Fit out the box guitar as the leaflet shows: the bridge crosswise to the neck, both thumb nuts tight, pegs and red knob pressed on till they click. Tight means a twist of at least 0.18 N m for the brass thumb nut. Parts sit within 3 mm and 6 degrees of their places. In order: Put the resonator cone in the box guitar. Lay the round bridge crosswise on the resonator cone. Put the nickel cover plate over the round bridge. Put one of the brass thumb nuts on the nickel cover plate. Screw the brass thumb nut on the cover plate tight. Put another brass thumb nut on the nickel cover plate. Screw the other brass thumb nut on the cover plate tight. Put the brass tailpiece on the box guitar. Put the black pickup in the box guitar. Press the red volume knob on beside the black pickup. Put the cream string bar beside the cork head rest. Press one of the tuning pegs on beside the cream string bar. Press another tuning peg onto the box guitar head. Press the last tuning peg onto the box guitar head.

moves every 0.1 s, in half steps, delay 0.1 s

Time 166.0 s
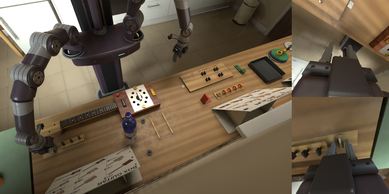C559 R379731298500600500408500461032e389626348 L565692441500600500428501430046e530575450

hold
hold
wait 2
R501474503
R501448503
R503422510
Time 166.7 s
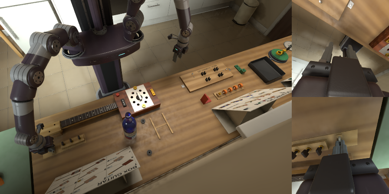C559 R379730298500600500408500461005e389625348 L565692441500600500428501430046e530576450

R504412523
R511414551501498498500
R516428581
R521458602
R522486607
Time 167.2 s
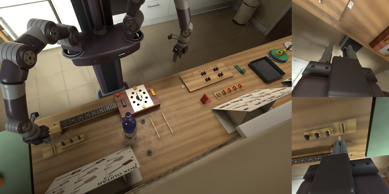C559 R381710307500600499408500460005e390602356 L565692441500600500428501430046e530575450

R520506593
R515514574
R508520546 L500500500500502500500
R504522523
R501516509 L499498502
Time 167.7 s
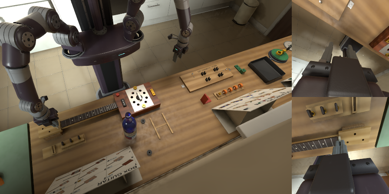C559 R386710327500600500408500460005e392593364 L565692441500600500428501431046e530576450

hold
R499500502
hold
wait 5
R499500504
R500504506
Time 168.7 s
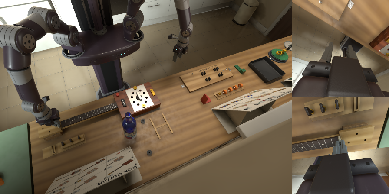C559 R386713328501600500408501460005e392595363 L565692441500600501428501431046e530576450

R500506511
R499506513
R500506511
R500508506
R499510502
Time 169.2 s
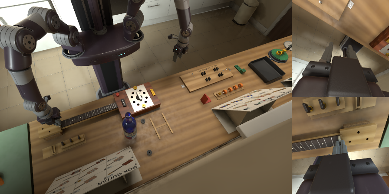C559 R386715331501600500408501460005e392595363 L565692441500600500428501431046e530576450

R499510502
R501508503
R503504503
R503502503
R503504503
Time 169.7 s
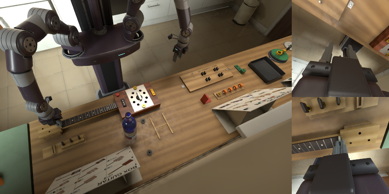C559 R386717331500600500408500460005e392597362 L565692441500600501428501431046e530576450

R501508503500500500500
R499510502
R499510502
hold
hold
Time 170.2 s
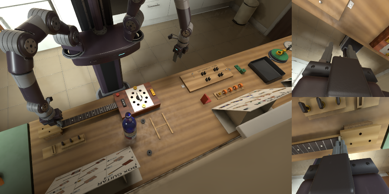C559 R386718331500600500408500460005e392598362 L566692441500600500428500431046e530576450

hold
R498500499500500500500
hold
hold
hold
R499498502
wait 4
R499498502500500500527
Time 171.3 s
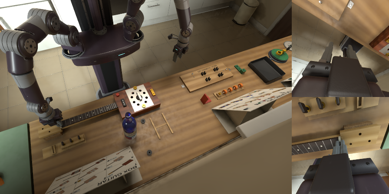C559 R386718330500600500408500460005e392598362 L565692441500600501428501431046e530576450

hold
hold
hold
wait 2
R499500502500500500468
hold
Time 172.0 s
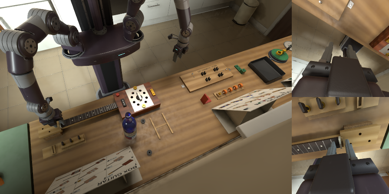C559 R386718330500600500408500460032e392598362 L565692441500600501428501431046e530576450

hold
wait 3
R500502504
R500504506
R500506506
R500506506501500498500
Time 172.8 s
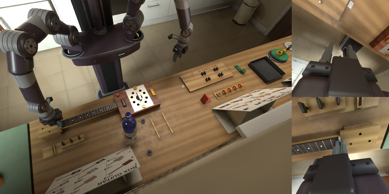C559 R386718331499600500408499460005e392598362 L566692441500600500428501431046e530576450

hold
hold
R499500502500500500500
hold
hold
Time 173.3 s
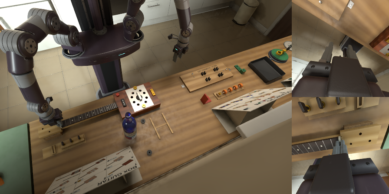C559 R386718331500600500408500460005e392598362 L566692441500600500428500431046e530576450

hold
R499498502
hold
hold
hold
R499498502500500500527
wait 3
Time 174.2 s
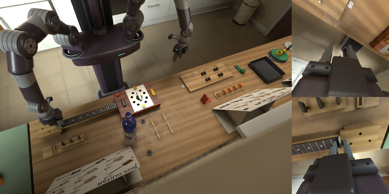C559 R386718331500600500408500460032e392598362 L565692441500600501428501431046e530576450

hold
hold
R507478498
R520458493
R549456474
R577470456501500498500
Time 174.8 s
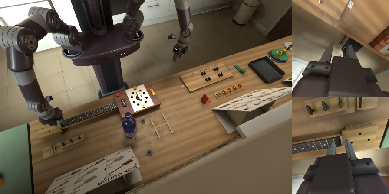C559 R389713329500600500408500460032e394595363 L565692441500600501428501431046e530576450

R594486444
R595498442
R581508450
R561514463
R536520477
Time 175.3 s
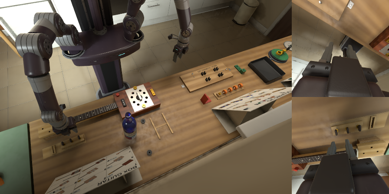C559 R411712316500600500408500460032e407598359 L566692441500600501428501431046e530576450

R517522489
R506516496
R500508500
R499502502
hold
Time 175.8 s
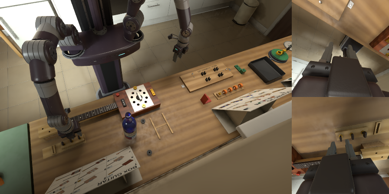C559 R415716313500600500408500460032e410603356 L566692441500600500428501431046e530576450

hold
R497522501500498500500
R497544501
R498548499
R498536499
R497518501
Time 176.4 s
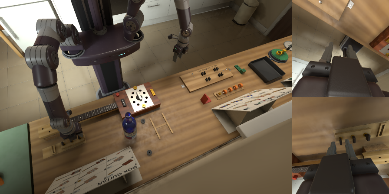C559 R415723313500600501409500459032e410608354 L566692441500600500428501431046e530576450

hold
R499498502
hold
hold
hold
hold
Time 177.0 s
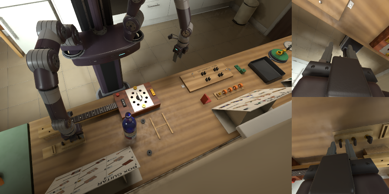C559 R414726313500600500409500459032e410610353 L566692441500600500428501431046e530576450

R497498501
hold
hold
hold
R499498502500500500468
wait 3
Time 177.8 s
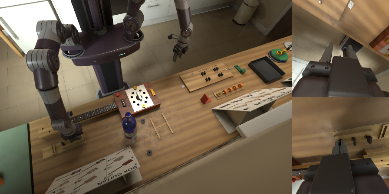C559 R414725313500600500409500459007e410610353 L566692441500600500428501431046e530576450

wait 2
R499476502
R499452502500502500500
R494432504500512500500
R484424509500528500500
R466424515500556500500
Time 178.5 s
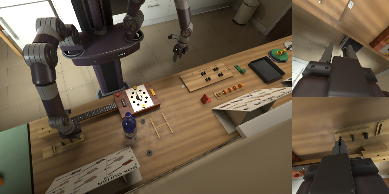C559 R414718313500600500407500462007e410604356 L566692441500600501428501431046e530576450

R448434523503582499500
R428452532503598499500
R417470537503600499500
R412486539502602501500
R412496539502600501500
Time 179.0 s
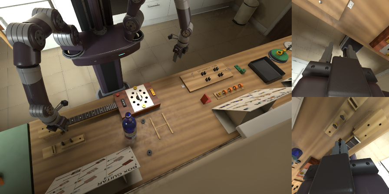C559 R400703319501600500405501531007e401591364 L566692441500600500428500431046e530576450

R415504538502594501500
R422508537500586500500
R435516531499562502500
R448522525499538502500
R468524516501518503500
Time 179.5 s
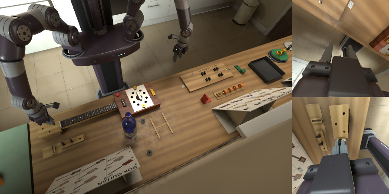C559 R380704328501600500453501588007e390589368 L565692441500600500428500431046e530576450

R484524509
R495516502
hold
R499500502
R499500502
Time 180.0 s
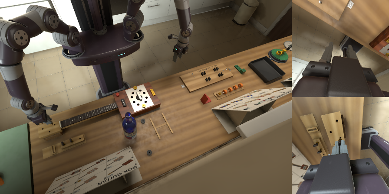C559 R376709330499600500460499592007e387592366 L565692441500600501428501431046e530576450

hold
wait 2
R501500503
R505504504
R507506503
R506508502
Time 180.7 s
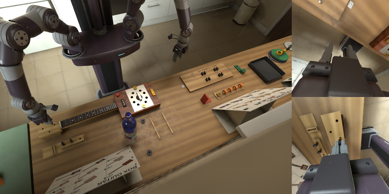C559 R376710330499600500460500592007e387593366 L565692441500600500428501431046e530576450

R501508503
R499508502
R499508502
R499508502
R499508502
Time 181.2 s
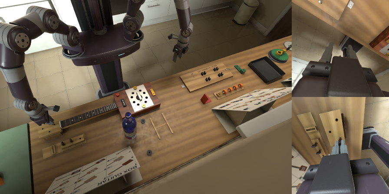C559 R377712331500600500460499592007e387594365 L565692441500600500428501431046e530576450

R499510502
R499510502
R500510500
R500512500
R500510500
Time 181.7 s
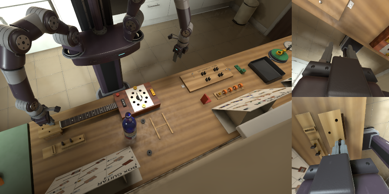C559 R377715331499600500460500592007e387596364 L566692441500600500428500431046e530576450

hold
hold
R499512502
R499518502
R499522502
R500524500
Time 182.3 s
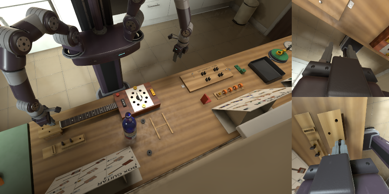C559 R377716331499600500460500592007e387597363 L566692441500600500428500431046e530576450

hold
R499516502
R499508502
R499502502
R499500502
